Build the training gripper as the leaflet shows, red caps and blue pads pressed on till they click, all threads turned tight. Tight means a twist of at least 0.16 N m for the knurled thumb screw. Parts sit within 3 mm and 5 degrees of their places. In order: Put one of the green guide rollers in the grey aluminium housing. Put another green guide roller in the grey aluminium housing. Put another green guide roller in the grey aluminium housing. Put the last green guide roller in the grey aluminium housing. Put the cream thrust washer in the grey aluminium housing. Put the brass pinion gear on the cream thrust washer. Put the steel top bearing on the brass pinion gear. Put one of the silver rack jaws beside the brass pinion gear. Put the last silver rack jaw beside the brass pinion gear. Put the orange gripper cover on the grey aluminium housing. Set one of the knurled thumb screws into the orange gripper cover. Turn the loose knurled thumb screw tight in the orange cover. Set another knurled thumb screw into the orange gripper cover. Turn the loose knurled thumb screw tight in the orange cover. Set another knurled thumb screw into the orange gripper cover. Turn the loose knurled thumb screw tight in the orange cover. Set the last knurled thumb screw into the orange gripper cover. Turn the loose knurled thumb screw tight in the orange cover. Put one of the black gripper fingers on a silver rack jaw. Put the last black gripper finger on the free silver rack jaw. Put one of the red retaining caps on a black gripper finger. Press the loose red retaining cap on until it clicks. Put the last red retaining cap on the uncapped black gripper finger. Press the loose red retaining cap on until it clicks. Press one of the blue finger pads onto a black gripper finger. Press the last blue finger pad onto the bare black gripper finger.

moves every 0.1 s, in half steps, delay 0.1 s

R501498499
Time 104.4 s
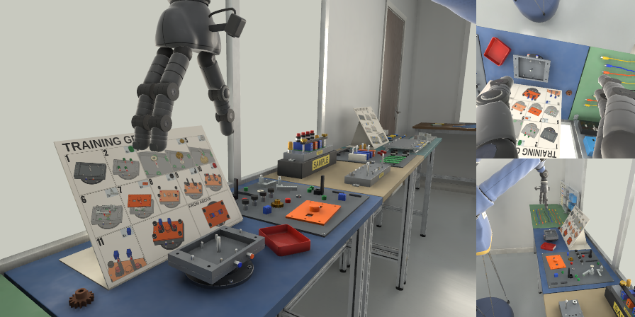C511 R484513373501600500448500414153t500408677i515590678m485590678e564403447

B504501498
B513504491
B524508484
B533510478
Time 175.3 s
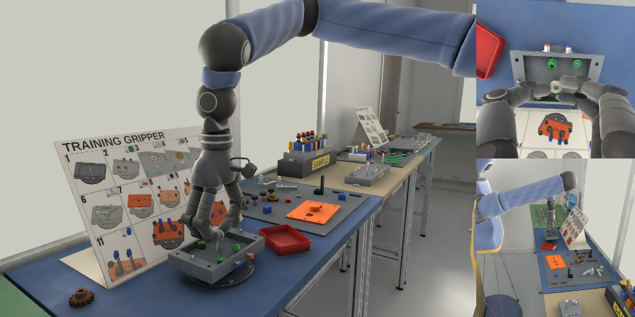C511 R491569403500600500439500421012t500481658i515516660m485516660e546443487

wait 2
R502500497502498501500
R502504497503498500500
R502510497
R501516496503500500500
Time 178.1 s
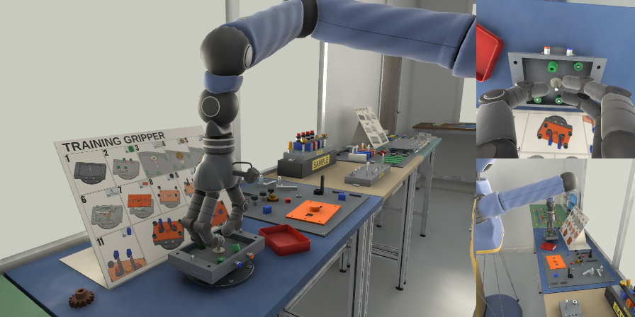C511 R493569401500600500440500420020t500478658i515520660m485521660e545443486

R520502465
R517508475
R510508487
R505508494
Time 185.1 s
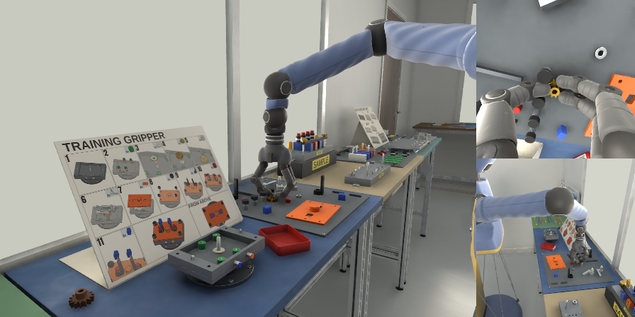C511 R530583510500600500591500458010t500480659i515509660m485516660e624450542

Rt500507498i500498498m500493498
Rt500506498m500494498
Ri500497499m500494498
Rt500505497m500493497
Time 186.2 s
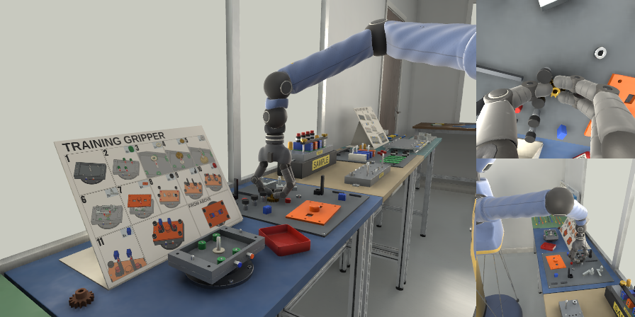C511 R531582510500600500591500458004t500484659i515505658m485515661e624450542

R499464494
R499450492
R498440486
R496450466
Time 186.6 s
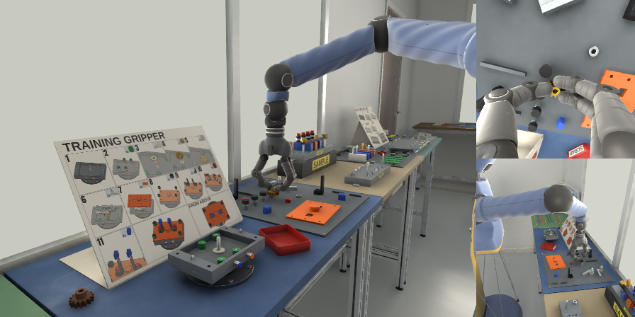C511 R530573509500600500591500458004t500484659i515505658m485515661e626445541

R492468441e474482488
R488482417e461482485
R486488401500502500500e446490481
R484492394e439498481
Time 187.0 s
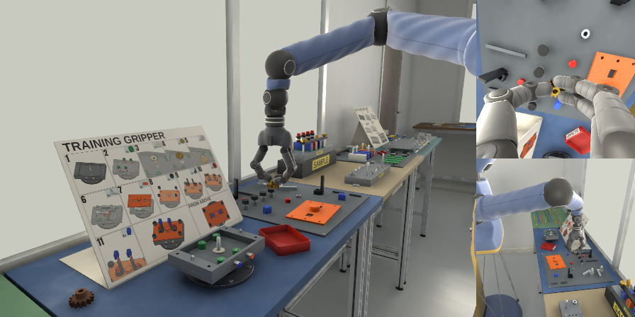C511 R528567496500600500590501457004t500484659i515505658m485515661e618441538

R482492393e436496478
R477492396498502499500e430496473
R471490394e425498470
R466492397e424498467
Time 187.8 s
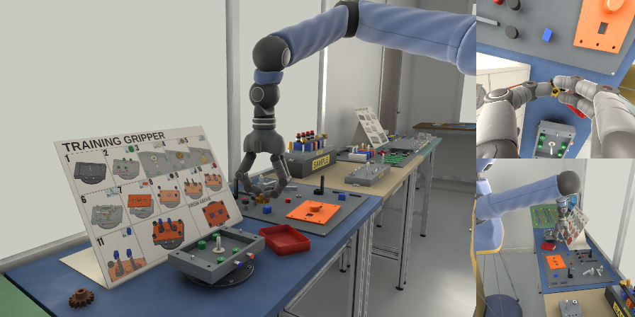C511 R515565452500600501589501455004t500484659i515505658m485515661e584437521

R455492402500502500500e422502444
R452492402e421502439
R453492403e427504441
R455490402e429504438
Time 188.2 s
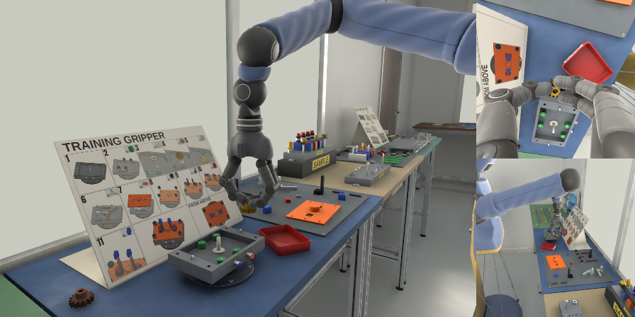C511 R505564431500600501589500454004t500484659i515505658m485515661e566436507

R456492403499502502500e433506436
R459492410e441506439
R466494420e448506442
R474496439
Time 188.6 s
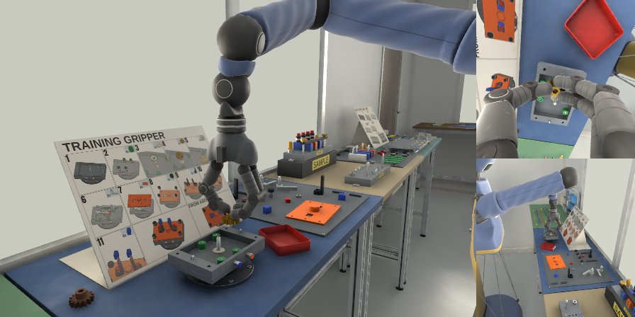C511 R495563412500600501588500453004t500484659i515505658m485515661e552437492

R479498456
R488504476
R497510490
R500508497
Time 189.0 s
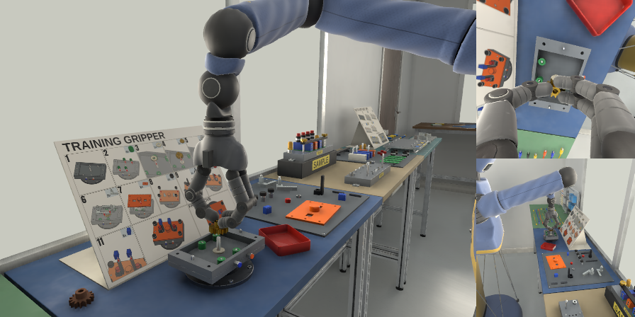C511 R492563404500600501588501453004t500484659i515505658m485515661e548438488

hold
R501500496
hold
hold
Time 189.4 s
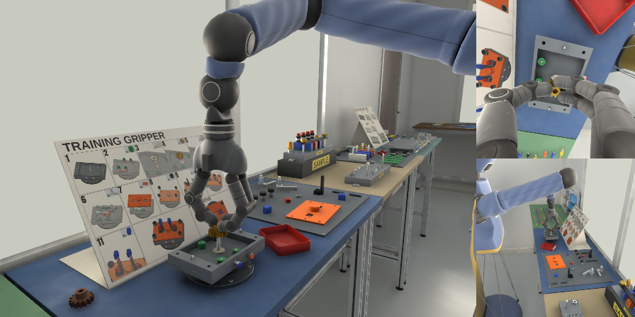C511 R492565404499600500588501453004t500484659i515505658m485515661e548439488

R501498498
hold
hold
hold
R500500497502500497500
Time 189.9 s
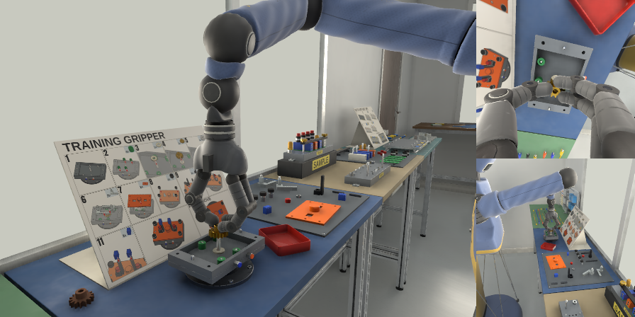C511 R492565404499600500588501453004t500484659i515505658m485515661e548439488

R498504496504500495500
R498506496
R500508497
R501512498
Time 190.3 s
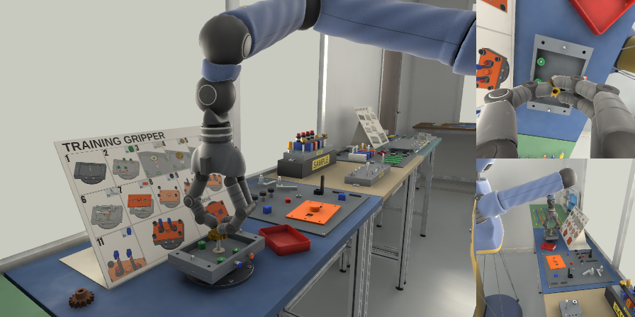C511 R491566404501600502588500453004t500484659i515505658m485515661e546440486

R501516498
R500520497
R500522497
R500520497
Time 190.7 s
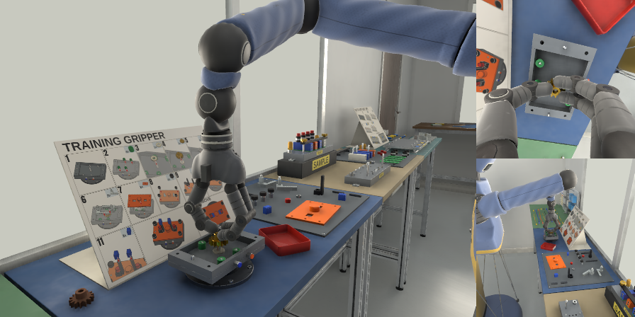C511 R491570404501600502588500453004t500484659i515505658m485515661e545443486

R500514497
Rt500504497m500491496
hold
hold
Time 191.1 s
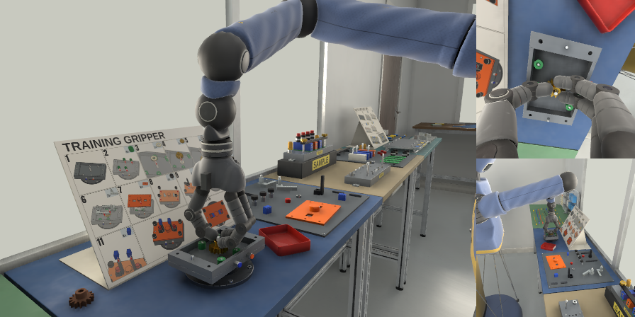C511 R491573404501600502588500453004t500484658i515505658m485515661e544444486

R501502498t500502499m500495498
Rt500501500m500500501
Rt500499500i500502500m500502500
Rt500497500i500503500m500503500
Rt500495500i500505500m500504499
Rt500493501i500511501m500505499
Rt500497500i500511501
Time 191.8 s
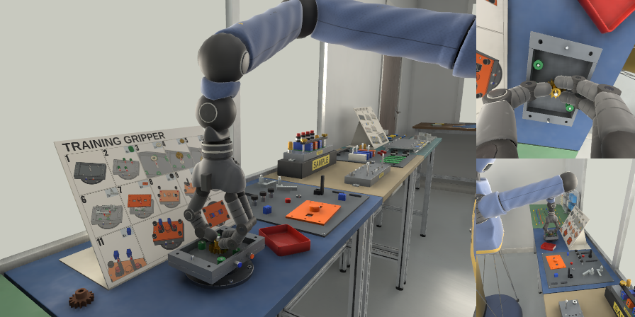C511 R491573404501600502588500453011t500480659i515509658m485519661e544445486

Rm500501500
Rt500502499i500504501
Rt500501500i500502501m500498500
R501492496t500501500
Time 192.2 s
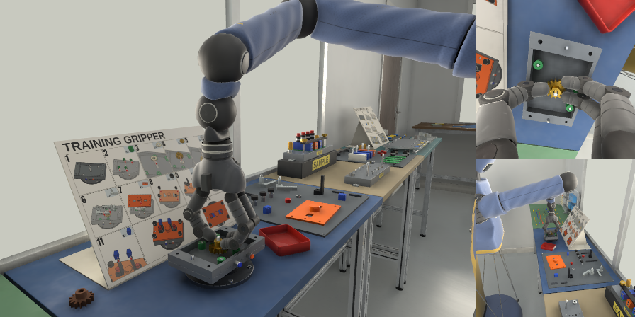C511 R492573404501600502588500453019t500478658i515518659m485521661e544445486

R501482496m500499499
R501470498t500499500i500502500m500501499e508478499
R503460502
R511464516
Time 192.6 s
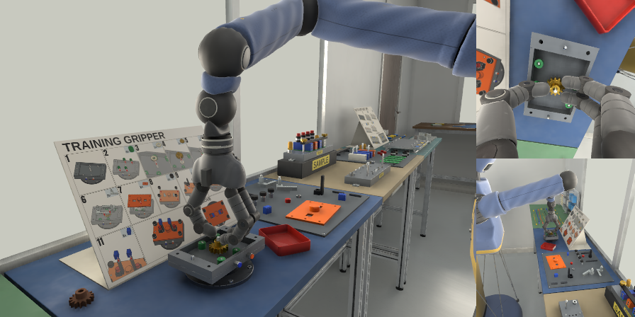C511 R492569404501600502588500453019t500479658i515520660m485520660e546440486

R522480537
R534498561500502500500
R544506580
R552508590e565502576
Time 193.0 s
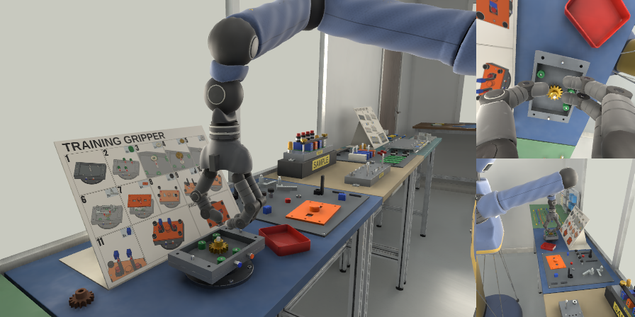C511 R497566414501600502588500453021t500478659i515521660m485521660e555439497

R553510594500502500500e572498573
R553510592
R553510594
R552508593
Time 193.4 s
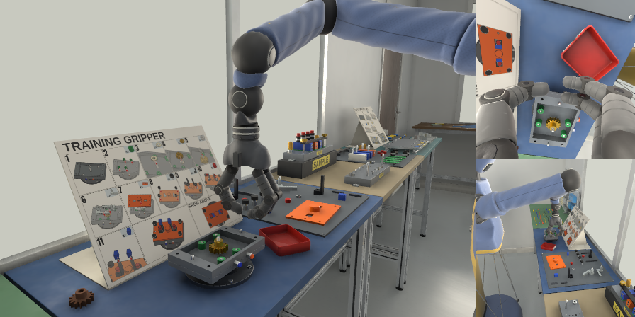C511 R509569435500600501588500452021t500478659i515521660m485521660e572440514

R552508593501502498500e584510565
R553508594e589508561
R552508593500502500500e592510558
R552510593e592512554
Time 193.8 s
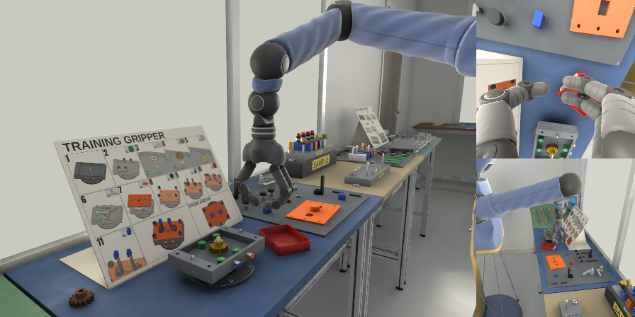C511 R520571456501600501587500451021t500478659i515521660m485521660e592441527

R552510593e593514549
R553510592501502498500e594516545
R555508593e597516542
R552508593500502500500e597516537
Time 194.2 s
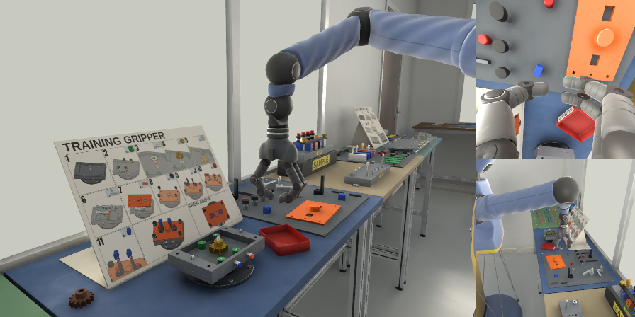C511 R531574477501600500587499450021t500478659i515521660m485521660e612444537

R553508594e598518533
R553508594502502501500e596516526
R553510594
R549508591
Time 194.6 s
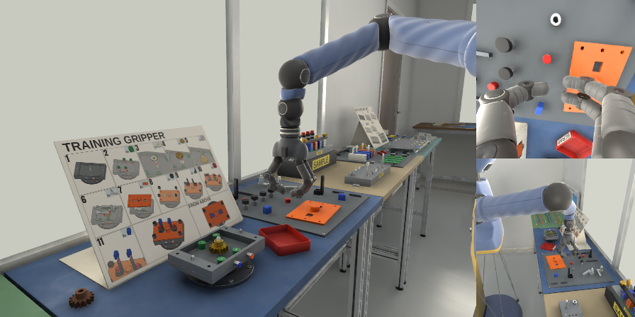C511 R543576498500600500586500449021t500478659i515521660m485521660e634447543

R545506583501502498500
R539506568
R531506552e548508507
R520506533
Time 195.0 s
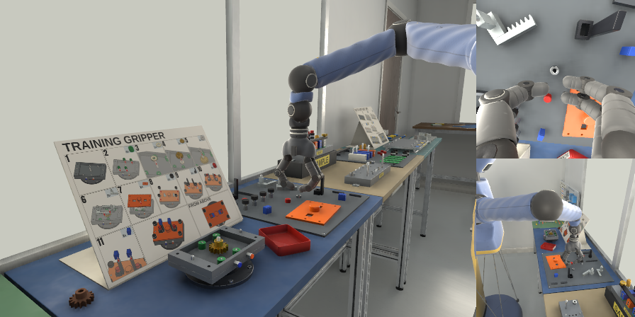C511 R552578515500600499586499448021t500478659i515521660m485521660e648451546

R507508513
R502512501
R500506497
R500500497
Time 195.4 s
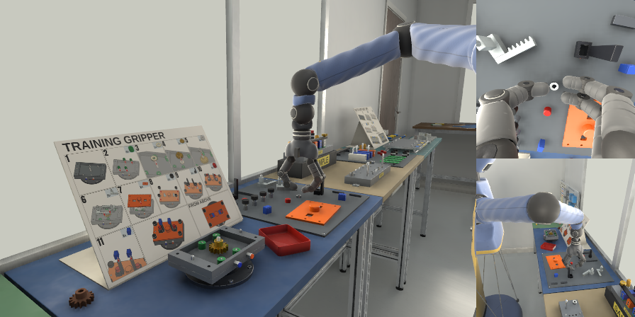C511 R554581518501600500586499448021t500478659i515521660m485521660e649452546

hold
hold
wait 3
R500508497
R498518499500500503500
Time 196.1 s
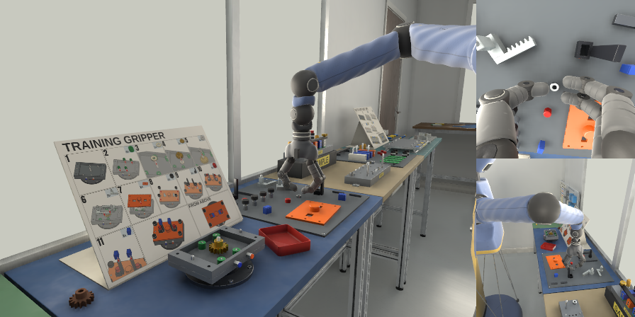C511 R554581518501600500586499448021t500478659i515521660m485521660e648452546

R498518499
R501512498
R501506496
hold
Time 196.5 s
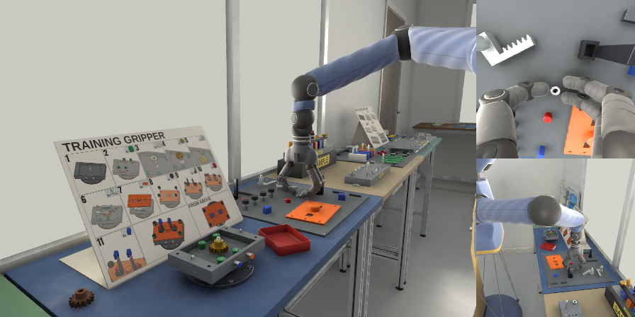C511 R554585518500600500586500448021t500478659i515521660m485521660e648454547

hold
Rt500505500i500496500m500496500
Ri500495500
Rt500505500m500495500
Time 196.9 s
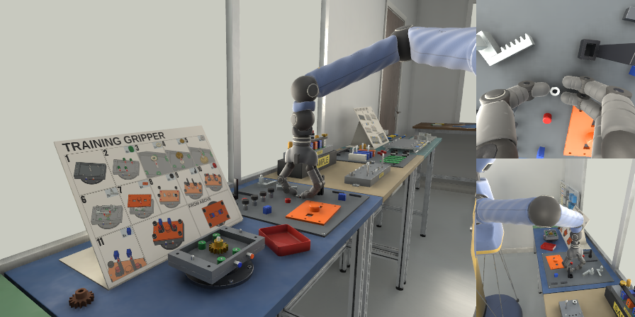C511 R554585518500600500586500448015t500481659i515518660m485518660e648455547

Rt500504500i500495500m500495500
Ri500495500m500495500
Rt500498500i500495500m500500501
Ri500495500
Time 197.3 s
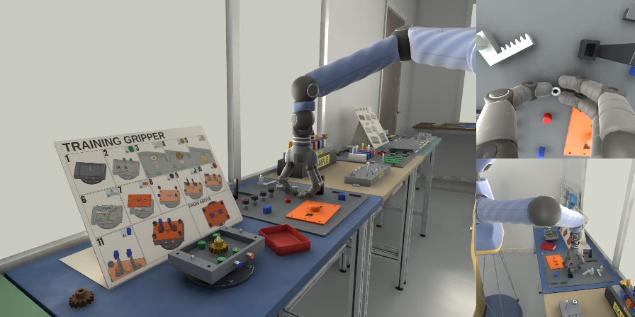C511 R554585518499600500586500448009t500483659i515513660m485516661e648454547

Ri500495500m500501499
Ri500495500
Rt500502499i500501500m500498499
Rt500504500i500498500m500496500
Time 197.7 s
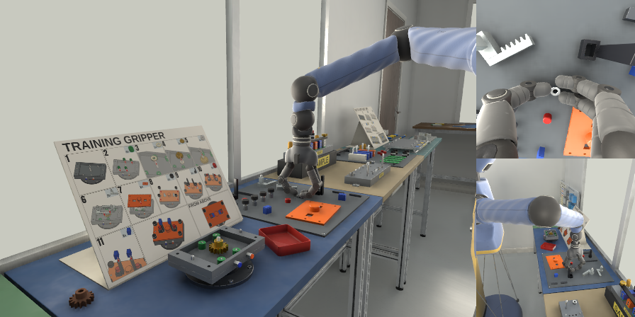C511 R554585518500600500586500448008t500481658i515508660m485516660e648455547

Rt500506500m500495500
Rt500501500i500499500m500501500
Rt500501499m500499499
hold
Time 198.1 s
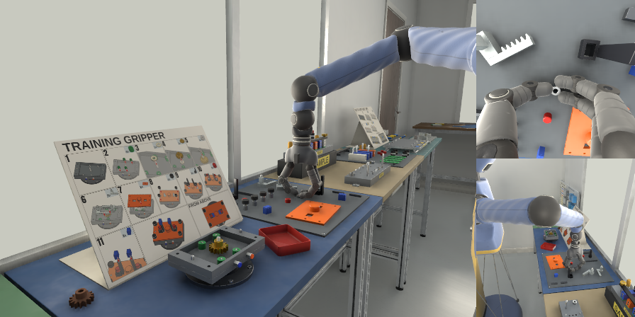C511 R554585518499600500586500448006t500484659i515507660m485516661e648454547

Rt500502499i500499500m500497499
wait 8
R501490498
R501482498
R500474497
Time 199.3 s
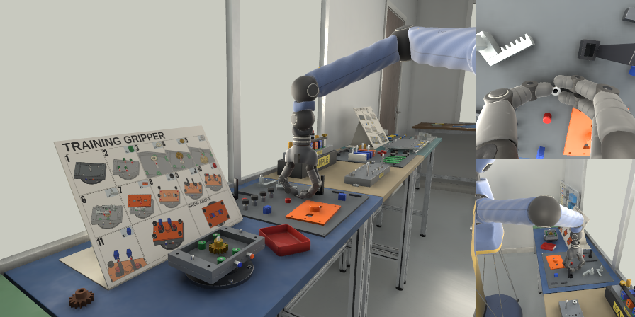C511 R554584518499600500586500448005t500484659i515507660m485516661e649454546

R498472493
R492476481
R483484464e471488495
R468488440e448486492
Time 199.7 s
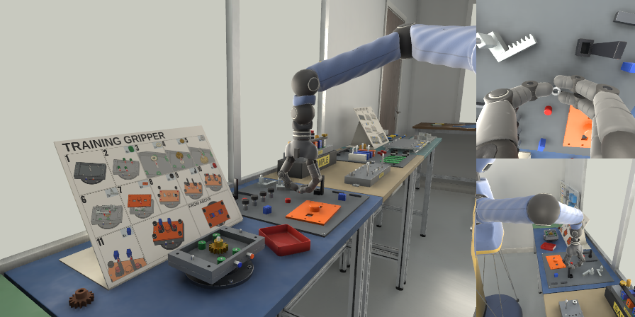C511 R552580516499600500586501448005t500484659i515507660m485516661e647451546

R459486423e435488490
R453486413e424488487
R453486408e421488484
R452486405e416490481
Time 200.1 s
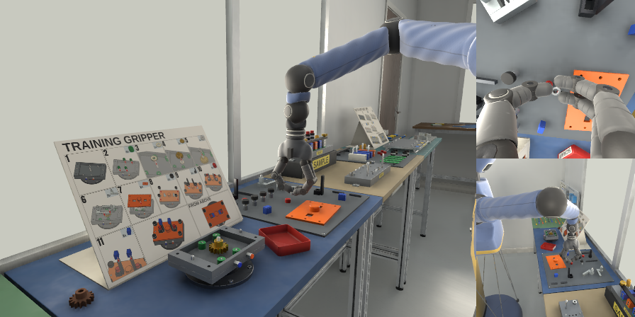C511 R543577500500600501586501448005t500484659i515507660m485516661e630447542

R451486406e416492478
R449484405e416492475
R451486404e415494472
R451486406e416494468
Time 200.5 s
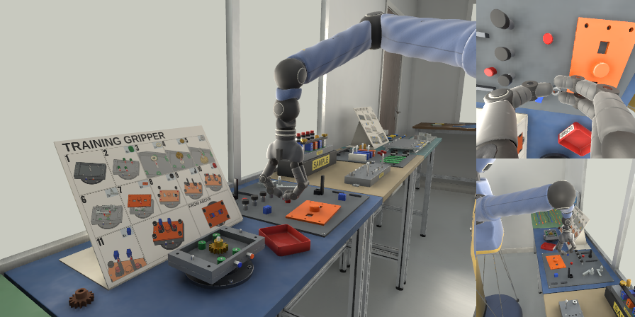C511 R532575480500600501586501448005t500484659i515507660m485516661e610444536

R451486406e415492462
R451486406e420496463
R452486405e417494456
R452486405
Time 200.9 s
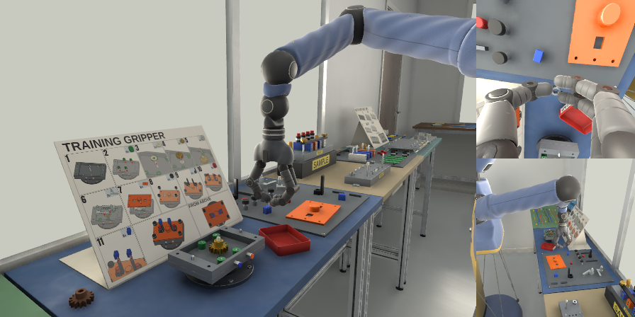C511 R522572460500600501586501448005t500484659i515507660m485516661e590442526

R451486406
R450486408
R451486406e426496445
R451486406e428496442
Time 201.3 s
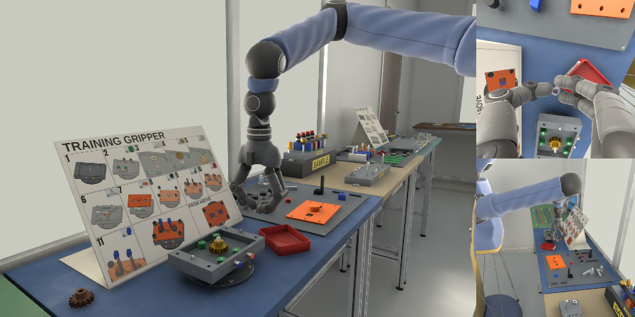C511 R511570440500600501586501448005t500484659i515507660m485516661e572440514

R451484406e431498439
R451486406e432500437
R453486408e438500439
R455488415e442502438
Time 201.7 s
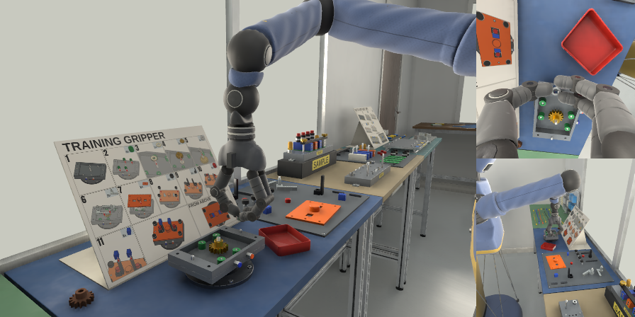C511 R500567420500600501586501448005t500484659i515507660m485516661e557439499

R462490425e453502446
R471492442
R481496460
R490504477
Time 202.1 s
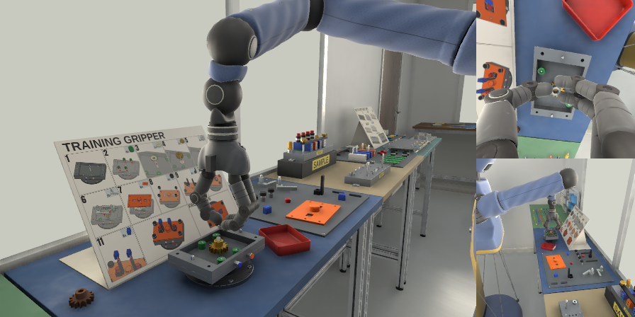C511 R492565406500600501586501448005t500484659i515507660m485516661e548439489

R496510489
R500508497499500502500
R501504498
hold
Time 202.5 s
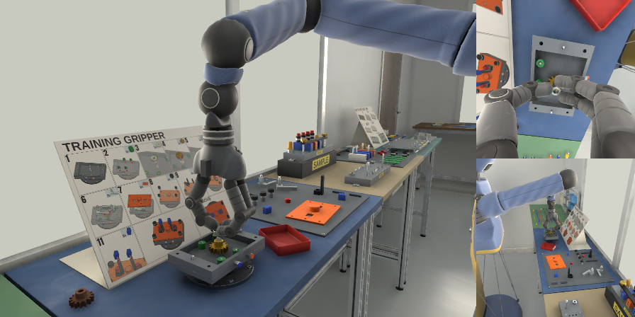C511 R491567405499600500586501448005t500484659i515507660m485516661e547441489

hold
hold
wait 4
R501502496498500499500
R501504496
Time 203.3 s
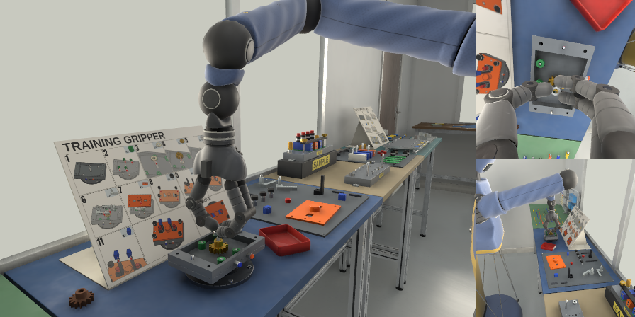C511 R491567404499600500586501448005t500484659i515507660m485516661e547441489

R502506497498500499500
R502508497
R501508498
R500508497
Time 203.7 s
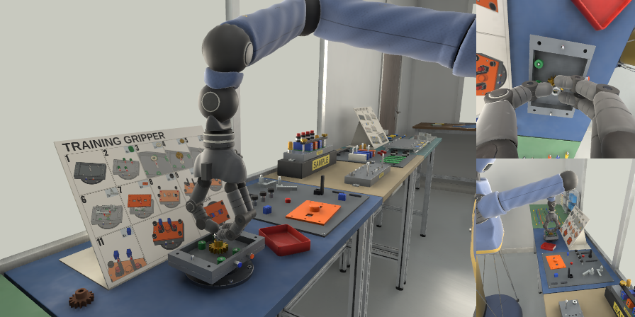C511 R492569404500600499586499448005t500484659i515507660m485516661e547443489

hold
hold
hold
Rt500501500m500498499
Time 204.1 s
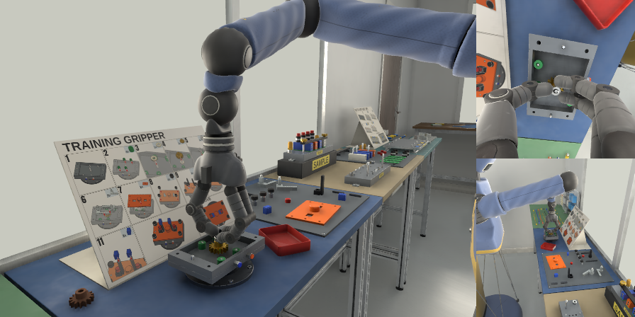C511 R491570404500600499586499448005t500484659i515507660m485516661e547444489

Rt500499500m500499500
Rt500498500i500502500m500502500
Rt500497500i500503500m500503500
Rt500496500i500505500m500505500
Rt500495500i500510500m500505500
Rt500498500i500510500m500502500
Ri500508500m500500499
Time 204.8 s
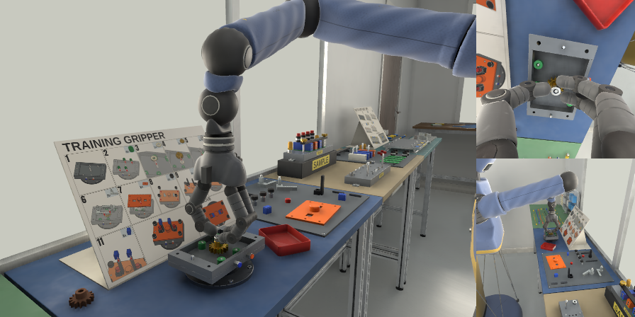C511 R491570404500600499586499448016t500479659i515513660m485521661e547444489

hold
hold
R500494497
R500488497
